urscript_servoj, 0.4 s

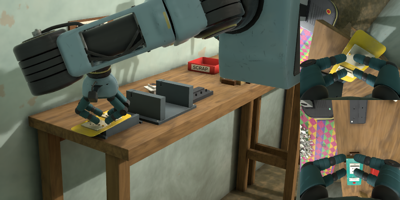R joints 104 91 -104 108 -90 89 -163, 394 -432 144, 0 0 -100, 100 0 0, 14, tips 19 -15 109, 19 15 109, -19 15 109, -19 -15 110. L joints 63 46 -80 112 -110 79 96, 432 132 33, 6 -16 -98, 85 52 -3, 12, tips 19 14 109, 19 -14 109, -19 -14 109, -19 14 109. Torso joints 672. Base. Camera -313 898 434, 59 -75 -31, -79 -62 0
servoj([1.8096, 1.5953, -1.8207, 1.8869, -1.5680, 1.5555, -2.8507]) # right
rq_move(224) # right
set_thumb([0.019, -0.015, 0.109]) # right
set_index([0.019, 0.015, 0.109]) # right
set_middle([-0.019, 0.015, 0.109]) # right
set_ring([-0.019, -0.015, 0.110]) # right
servoj([1.1042, 0.7999, -1.3895, 1.9484, -1.9211, 1.3792, 1.6738]) # left
rq_move(228) # left
set_thumb([0.019, 0.014, 0.109]) # left
set_index([0.019, -0.014, 0.109]) # left
set_middle([-0.019, -0.014, 0.109]) # left
set_ring([-0.019, 0.014, 0.109]) # left
set_torso([0.672])
set_base([0.000, 0.000, 0.0000])

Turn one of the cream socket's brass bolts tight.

servoj([1.8081, 1.5952, -1.8222, 1.8869, -1.5690, 1.5524, -2.8507]) # right
set_middle([-0.019, 0.016, 0.109]) # right
servoj([1.0399, 0.7826, -1.3248, 1.9556, -2.0480, 1.4826, 2.7338]) # left
set_middle([-0.019, -0.014, 0.108]) # left
set_torso([0.673])
set_base([0.000, 0.000, -0.0001])
